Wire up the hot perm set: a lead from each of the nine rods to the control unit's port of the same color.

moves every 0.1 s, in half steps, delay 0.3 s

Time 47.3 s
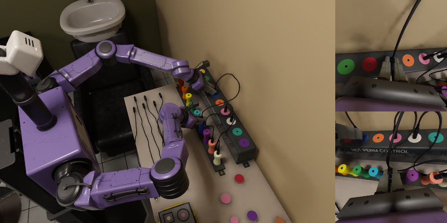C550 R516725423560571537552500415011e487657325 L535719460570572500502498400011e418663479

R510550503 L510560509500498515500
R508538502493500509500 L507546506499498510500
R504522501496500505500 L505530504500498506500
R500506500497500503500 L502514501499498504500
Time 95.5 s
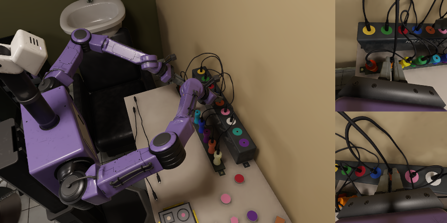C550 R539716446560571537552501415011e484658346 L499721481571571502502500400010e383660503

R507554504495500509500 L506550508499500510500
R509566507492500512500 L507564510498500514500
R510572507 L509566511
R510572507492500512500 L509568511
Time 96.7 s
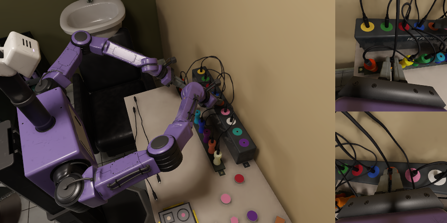C550 R540720445559571539552503415011e484663348 L499725481571570502502501400010e386662502

hold
hold
hold
hold
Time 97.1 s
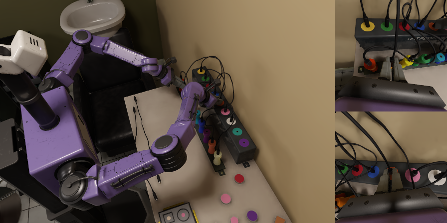C550 R540720445559571538552503415011e485661346 L499725481571571502502500400010e384661503

hold
R498500499500500500513 L500498500501500498514
R498502499
R498502499
R496498499 L496500499
R482480489 L484486500
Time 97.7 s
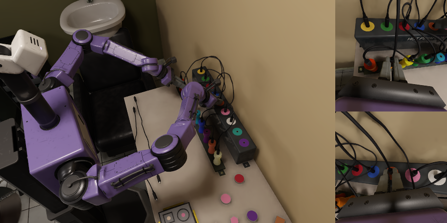C550 R540720446559571538552503415024e485661346 L500725481571571502502500400022e384661503

R463456475 L465466499499500502500
R438426460 L442444498503502505500
R421404449498498501500e491420435 L426428498507508510500
R406400443486490506500 L426418498518518524500e448460502
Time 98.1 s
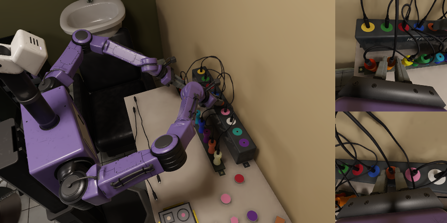C550 R539719445559571538552503415024e485660345 L499724481571570502502500400024e383661503

R401406439472482511500 L434412498527528539500
R393426437456472517500 L440412498534534549500
R388446432446466522500 L438418499537538554500
R385468422439460525500 L423434499537540554500
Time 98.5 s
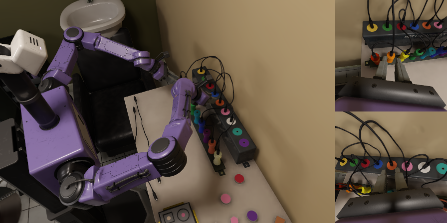C550 R528707438558572538553502415024e484649336 L489714481568573502499504400024e374657505

R383488413437458526500 L407452499537540554500
R386508404434458527500 L398484503537540554500
R394526398434458527500 L393512503537540554500
R403540394434458527500 L396538506539538554500
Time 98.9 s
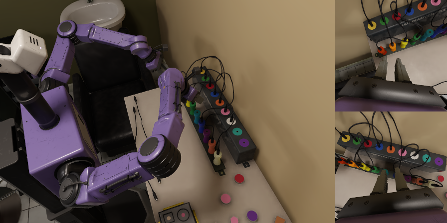C550 R512697428546585527566488426024e480638330 L480702481548588507477520405024e373647502

R412550390434458527500 L402552508539538554500
R418558390434458527500 L407562507539538554500
R423564389434458527500 L410566508539538554500
R427566390434458527500 L415570507539538554500
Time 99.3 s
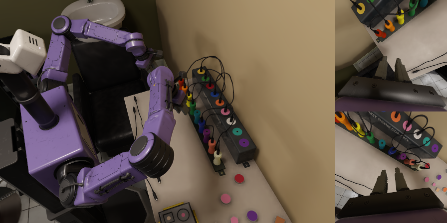C550 R495699413530595504583476450024e476632328 L464701481525595517451528417024e371639499

R431570391434458527500 L419572509539538554500
R434572392435458525500 L425574510537538554500
R438576394435458525500 L429576509537538552500
R442578397435460525500 L433578510537538552500
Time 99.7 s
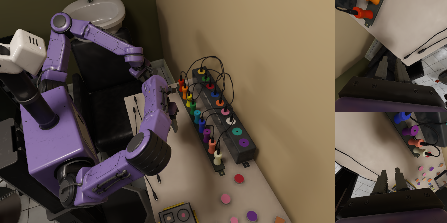C550 R483708396519595476595475479024e475630329 L450711482503594534428526436024e375634495

R446584402437462524500 L438580508536538549500
R451590414448468521500 L448584506530530542500
R460596429465478515500 L459584505521522529500
R470590450479486509500 L472576503512512516500
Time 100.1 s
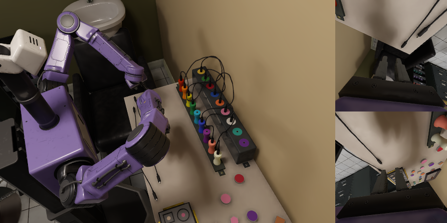C550 R473720379516584448599486508024e474631336 L438723484486583554411514457024e385631489

R482578468 L484564500
R488554484 L490544499
R494532492 L496526499
L498512499
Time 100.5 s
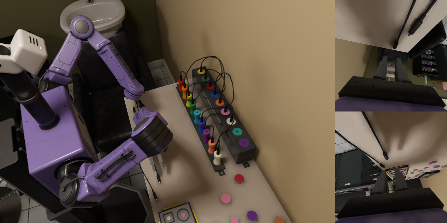C550 R466734367517571432597499524024e476638346 L431736485480571567404501471024e399634484

hold
R500502500
hold
hold
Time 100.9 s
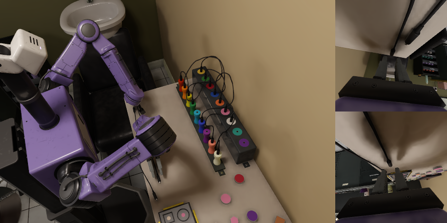C550 R465741365518570431597500526024e478642349 L430742485480571568404500471024e402638484

R500506500500508500500 L500510500
R499514498500516500500 L500518500500498500500
R499524498 L500526500
R501530498 L502528501
R500528500 L500524500
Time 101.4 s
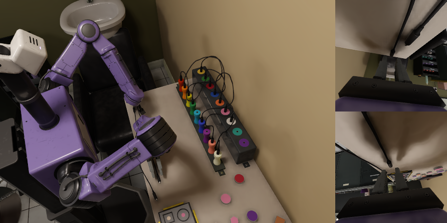C550 R465742365517570431597500524024e478643349 L430742485480571568404500471024e402638484

R500524500 L500520500
hold
hold
R500504500
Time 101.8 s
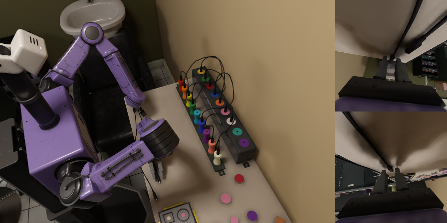C550 R465746365513570430598500519024e479646349 L430747485479571568404500471024e405641484

L500502500
hold
hold
R500500500500502500476 L500502500500500500476
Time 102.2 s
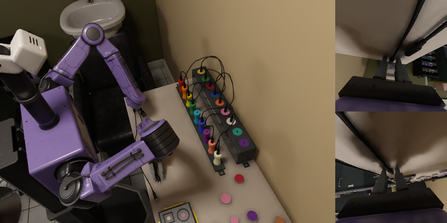C550 R465748365513570430598500519024e480648350 L430748485479571568404500471024e406642484

hold
hold
hold
hold
hold
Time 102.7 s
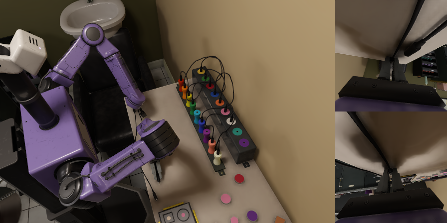C550 R465748365513570430598500518011e480648350 L430748485479570568404500470011e406642484

R503470503502500499500 L504472499497498497500
R509440505509504496500 L512440495494494492500
R522408512524514490500 L525406484485484479500
R534392518540524482500 L541390472476474466500
R553390527552532477500 L558388462467464455500
R568394533557536474500 L575392454463460448500
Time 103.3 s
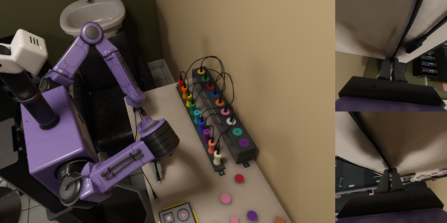C550 R466744365513571431598499517011e479645348 L431745485479572567405501470011e403640484

R582402540559538473500 L589402450459458445500
R593410545562540472500 L600412445459458445500
R603418547562540472500 L608420441460460443500
R609426547562540470500 L615428438460460443500
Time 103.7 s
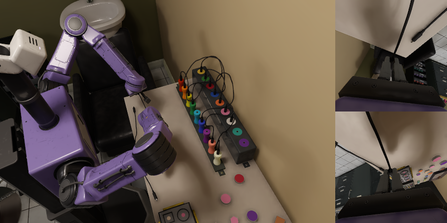C550 R472728369512585448599487501011e478634329 L439728480486584552413515454011e389633489

R615434549562538472500 L620436436460460443500
R620440552562538470500 L624442435458458443500
R624446553562538472500 L626450433458458443500
R628450554564538470500 L631456433458458443500
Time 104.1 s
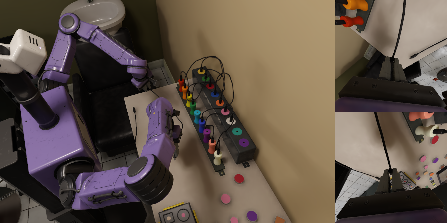C550 R490713377518596479592476470011e475633308 L457713469507595529435527429011e384636494

R631458553564540470500 L631464431458458443500
R635464552564540470500 L634470427458460443500
R637474553564540470500 L634480427458460443500
R637484553562538472500 L634492427460460443500e564546485
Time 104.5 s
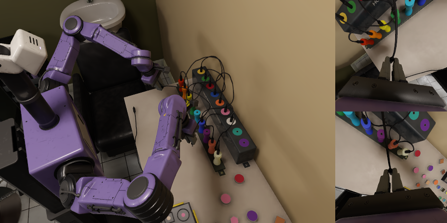C550 R509705386532595507579477444011e476639300 L477705459532594513461525411011e389641494

R638500555558534472500 L632516427463462446500e575556477
R636518555550530477500 L624542427467468454500
R620544548536520483500 L595572435476478466500
R596568537 L560592448
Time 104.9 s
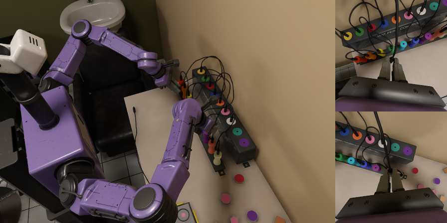C550 R528701393547584526564487424011e478644299 L495702450554584504485514402011e395645493

R563576528 L526596466
R534570518 L504584478
R515550513 L495558488
R505532505 L493534494
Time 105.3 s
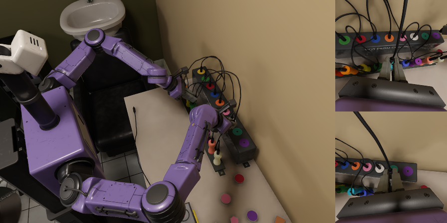C550 R549707401559572536552500415011e483653306 L512712440570572502502500400011e409656488

hold
hold
R498504501500500500500
hold
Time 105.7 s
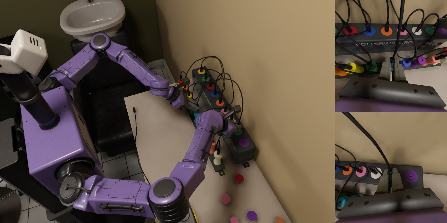C550 R552715403560571537552500415011e485655308 L512721438570571502502500400011e410659487

hold
R500500500
hold
hold
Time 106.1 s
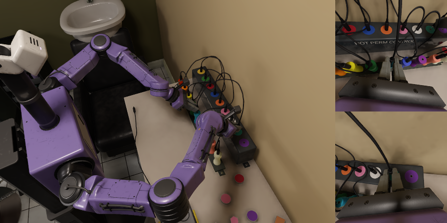C550 R552716403560571537552500415011e485656308 L512721438570571502502500400011e410660487

hold
hold
hold
R500500500497500497500 L500500500499500498500
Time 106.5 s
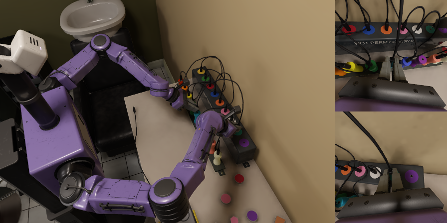C550 R552716403560571537552500415011e485656308 L512721438570571502502500400011e410660487

R501502498495500496500 L499500502497500497500
R501506498 L499504502495500496500
R501510498 L499508502
R502518499498500501500 L500516500498500499500
R502528499 L502526501499500504500
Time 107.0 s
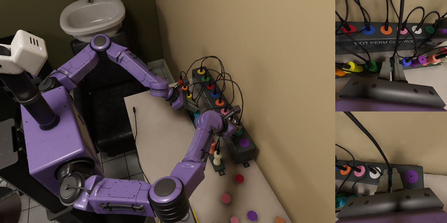C550 R552716403561571536552498415011e485656309 L512721438571570501502499400011e410660488

R506540500496500505500 L506538502500500506500
R508548500496500507500 L507552504499500510500
R510558501495500511500 L509564505500500515500
R512566501492500512500 L511568505
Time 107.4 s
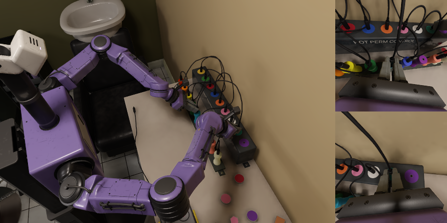C550 R552718403561571535552497415011e486656310 L512723438572570500502498400011e410662488

R514566502 L511568505
L511560505498498514500
hold
R512556501 L511558505498500516500
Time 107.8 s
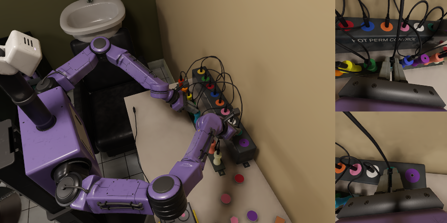C550 R552720403561571535552497415011e486658312 L512725438571570500502498400012e411663487

R510542501495500509500 L509544505499500512500
R506526500496500505500 L506530502500500508500
R502510499499502502500 L502514501499500504500
R500496500500502500500 L500502500499500502500
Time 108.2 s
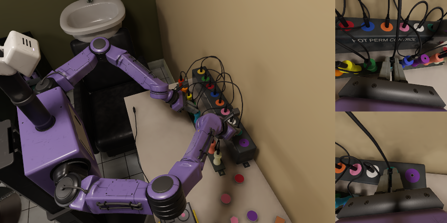C550 R552720403561571535552497415011e486658312 L512725438572570500502498400011e411664487

R498494499 L500498500500500500500
hold
hold
hold
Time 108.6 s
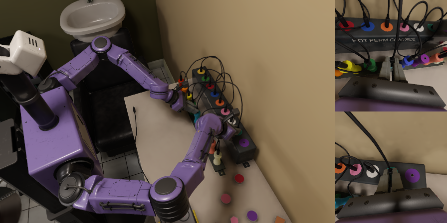C550 R552720403561571535552497415011e486657310 L512725438572569500502498400011e410663488

hold
R498496499501500498513 L500500500500500500513
L500502500
L498502499
R497498497 L496498499
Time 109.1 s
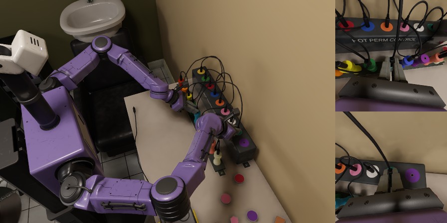C550 R552720403561571535552497414020e486657310 L512725438572570500502498400025e410662488

R482480489 L479482500
R460456479 L461460499
R434426463 L434434500506506508500
R413406453498498501500 L419414500512512516500
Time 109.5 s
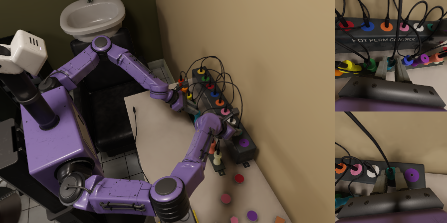C550 R552719402562571535552497414024e485657310 L512725438572570500502498400024e410662488

R402402448486490504500 L418404502523524529500
R399412447470480510500 L424402504532532540500
R393434445454470516500 L425408510539538548500
R386456446444464522500 L417422514540542551500
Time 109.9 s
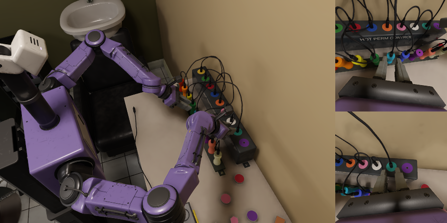C550 R542708397562571535552497415024e482652302 L502715438569573500498502400024e404656491

R379476441437458524500 L402446523539542552500
R374494438435456524500 L391472532539542552500
R375512434433456525500 L385502539540542551500
R378526433433456525500 L386524543540542551500
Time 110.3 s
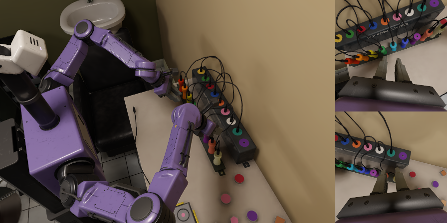C550 R524697387549584524567481428024e474642293 L489700440548588506473521406024e397639488

R382540430433456525500 L390542544540540551500
R387548429433456525500 L394550545541540553500
R391556428433456525500 L396556544542540551500
R396560427433458525500 L398560544542540551500
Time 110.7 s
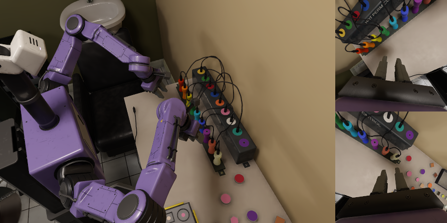C550 R505700377535593503584470455024e470635294 L471702446526595517447529420024e392633487

R398566428433458525500 L402564545542540551500
R401568429433458523500 L406566547542540551500
R407570433433456523500 L409568545540540551500
R411572434435456524500 L413568544540540551500
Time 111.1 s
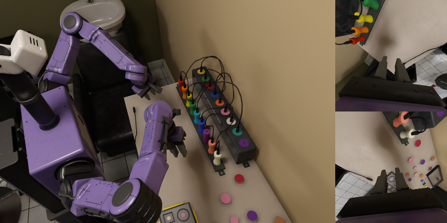C550 R490707367527594480594470483024e469631297 L457710452508594533427528438024e392630485

R414576435435458524500 L418572542540540551500
R418582438437460524500 L423576539539538548500
R426590444447466518500 L430584535532532540500
R438596456461474514500 L442588530525524530500
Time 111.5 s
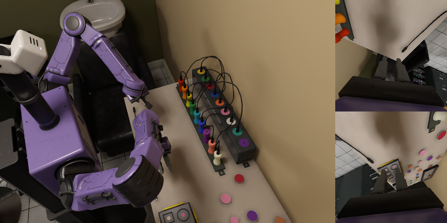C550 R476718357524585454597481516024e470627310 L443721459493585552410517461024e396627480

R455592469477484508500 L459582520
R470580481490492506500 L474572511
R484556489 L486550504
R491534495 L494530500
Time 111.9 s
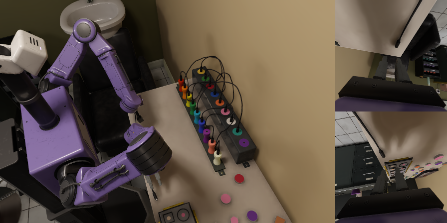C550 R464732348527572436593497536024e475631330 L433734465486572568402502478024e406630472

L496512499500500500500
R498506499 L498504499
hold
hold
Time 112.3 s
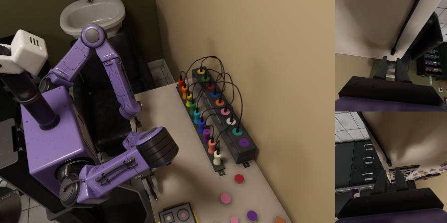C550 R462741346527570434593500538024e479639338 L430741466486571569402500480024e412635471

hold
R498508499500504500500 L500510500
R499518498500506500500 L500518500500502500500
R499526498500506500500 L500526500
R500528500 L500528500
R500526500 L500524500
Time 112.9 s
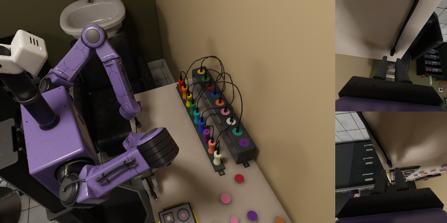C550 R461742346527571434593500538024e479640338 L430742466486571569402500480024e412636471

R500522500 L498520501
hold
hold
L500502500
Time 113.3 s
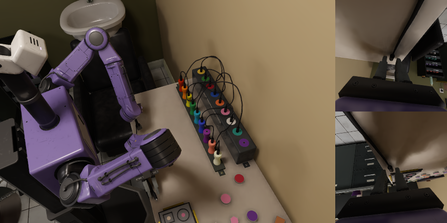C550 R461746346525571434594500535024e481644340 L430746466487571570402500481024e415639471

hold
hold
R500500500500500500476 L500500500500500500476
hold
hold
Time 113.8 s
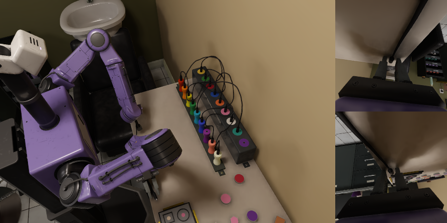C550 R461748346525571434594500535024e481645340 L430748466487571570402500481024e416640471

hold
hold
hold
R502472501502502501500 L503470497498498499500
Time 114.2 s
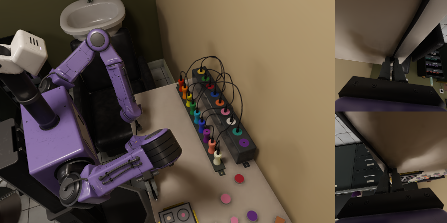C550 R461748346525571434594500535011e481645340 L430748466487571570402500481011e416640471

R507442504507504498500 L508440494495496496500
R518406509519514493500 L521404485488486484500
R531386517535524487500 L536384475477476471500
R547378525547532482500 L554378461470468460500
R564382532555538480500 L572380451463462454500
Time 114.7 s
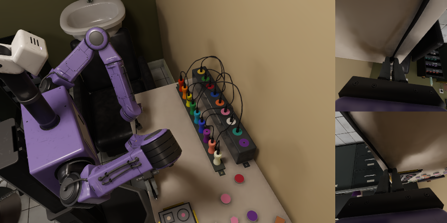C550 R462743347524572435594499534011e479639334 L431743465486572568402501480011e411635472

R579390538560540479500 L586390443460458451500
R592398544562542480500 L598398438458458449500
R603406547562542478500 L608408434458458449500
R613412550560542477500 L615416430458458449500
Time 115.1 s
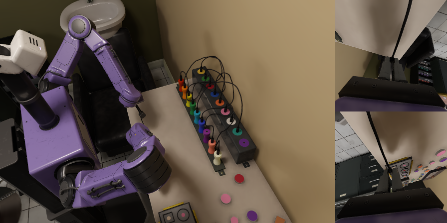C550 R468727350522582448597486519011e474630315 L438726460491582556407514465011e399629478

R620420552560542477500 L620424427458458449500
R626428556562542478500 L625432425458458449500
R630436557562542478500 L630440422458458449500
R634444556563542476500 L634448421459458447500
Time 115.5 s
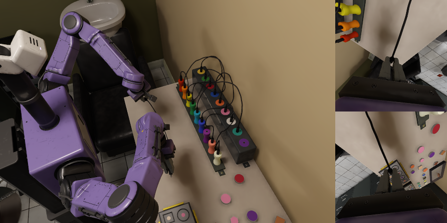C550 R483712357522594472596474490011e467631294 L454711450505593536424527441011e393629483

R636452556563542476500 L637456420457458446500
R640460558563542476500 L639464418457458446500
R642468558563542476500 L640474416457458446500
R645478559563542476500 L640484414457458446500
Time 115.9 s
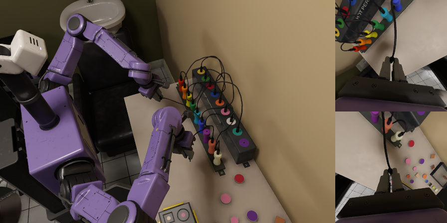C550 R503701366530595498587472459011e467637286 L473701439525595519448529420011e398632482

R645490559563542476500 L638500414457458446500
R644504559562540478500 L636518415459460447500
R638530555553534482500 L620550419465466455500
R627556552542524485500 L601580426474474466500
